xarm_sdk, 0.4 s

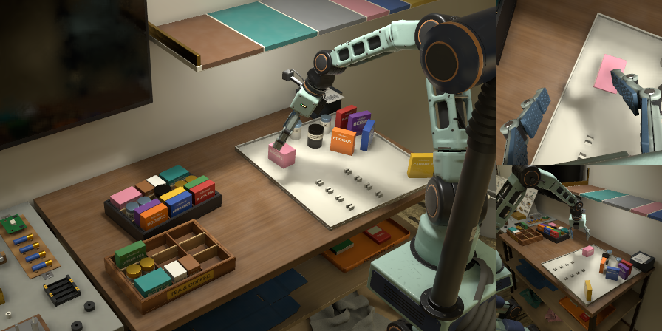R 626 -10 147, 37 20 -91, 58 -82 6, 96. Base. Camera -628 1072 1163, 66 -50 -56, -59 -81 3
arm.set_servo_cartesian([626.3, -9.6, 146.9, 176.5, -24.5, 36.6])
arm.set_gripper_position(594)
base.move(0.0, 0.0, 0.0)

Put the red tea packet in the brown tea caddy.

arm.set_servo_cartesian([646.9, -111.3, 148.9, 176.9, -26.5, 26.2])
